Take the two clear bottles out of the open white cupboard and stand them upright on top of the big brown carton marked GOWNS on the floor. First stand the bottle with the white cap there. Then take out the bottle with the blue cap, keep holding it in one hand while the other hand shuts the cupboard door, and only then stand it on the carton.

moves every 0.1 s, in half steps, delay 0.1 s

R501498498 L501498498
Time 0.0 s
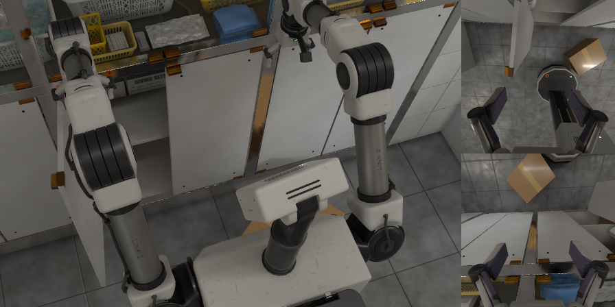C560 R557801500500600500405500468096e581721429 L436777446500600500595500532096e462712371

R501502498 L501502498
R501510498e498516505 L501510498e499514506
R502522496e498528505 L502522496e498528505
R501536498e498544504 L502534496e498542505
R501546498e498550505 L501544498e498548505
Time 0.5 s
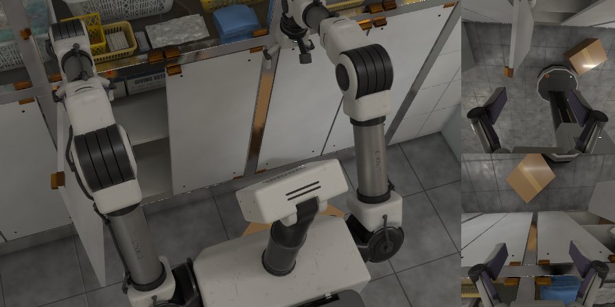C560 R557803500500600500405500468096e581723429 L436779446500600500595500532096e462714372

R501554498e497554507 L501554498e497550507
R501554498e497552507 L501556498e497550507
R501548498e498550505 L501550498e498548505
R501544498e498548505 L501544498e499548506
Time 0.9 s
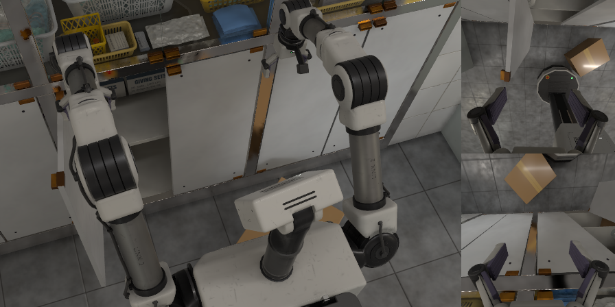C560 R557813500500600500405500468096e581732429 L436789446500600500595500532096e462723372

R502544496e498548505 L502542496e499548506
R501542498e498548504 L502540496e499548506
R501544498e498550505 L501542498e499548506
R501540498e498548504 L501542498e499548506
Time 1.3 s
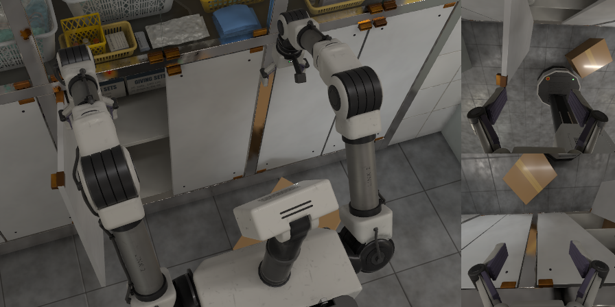C560 R557822500500600500405500468096e581741430 L436798445500600500595500532096e462731372

R501542498e500548504 L501544498e499548506
R501542498e500550504 L501544498e499548506
R501544498e499550506 L501542498e499550506
R501542498e498550504 L501542498e499550506
